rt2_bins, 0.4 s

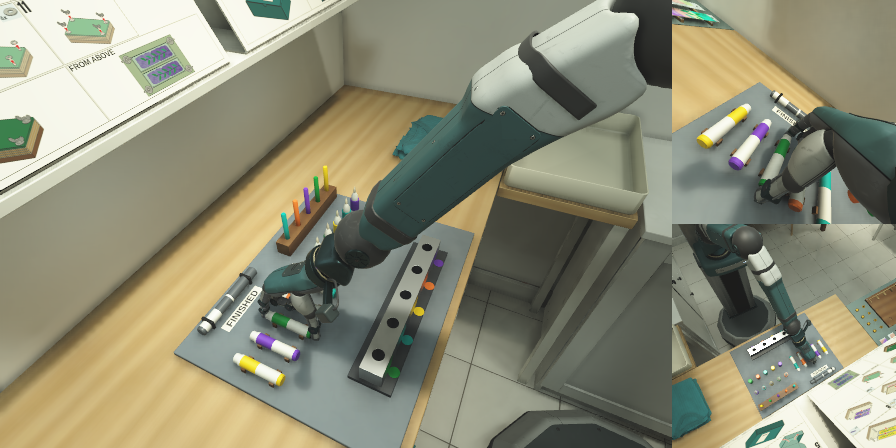R 698 184 823, -1 15 -99, 100 5 0, 57, tips 15 -3 125, 15 95 126, 6 44 72. Camera 434 451 1383, 38 -62 -68, -87 -49 -4

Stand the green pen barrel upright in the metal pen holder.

0 111 127 153 130 127 128 142 128 128 128 128 128 128 128 128 124
